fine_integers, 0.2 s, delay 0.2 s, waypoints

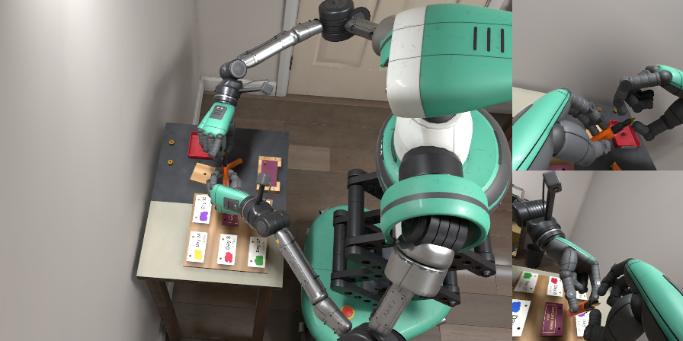R 504 -26 850, -11 47 -88, 34 85 41, 11, tips 17 29 106, 18 65 108, 6 43 74, -10 41 66, -21 39 59. L 497 0 821, 15 -87 -46, -98 -17 0, 10, tips 15 -31 126, 24 -57 126, 5 -56 126, -10 -43 57, -21 -39 54. Base. Camera 381 687 1988, 3 -52 -85, -99 -11 4
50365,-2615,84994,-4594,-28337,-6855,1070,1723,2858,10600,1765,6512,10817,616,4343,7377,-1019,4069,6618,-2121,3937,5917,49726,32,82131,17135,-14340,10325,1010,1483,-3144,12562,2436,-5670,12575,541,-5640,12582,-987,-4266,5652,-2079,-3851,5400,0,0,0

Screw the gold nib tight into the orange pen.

50278,-2389,85052,2348,-29651,-7686,1065,1803,2842,10603,1762,6503,10810,586,4361,7296,-1027,4062,6481,-2150,3936,5848,49709,87,82040,17132,-14333,10321,0,1706,-5568,11740,2130,-4667,12199,499,-4431,11896,-1009,-4205,5655,-2053,-3924,5414,24,-25,0
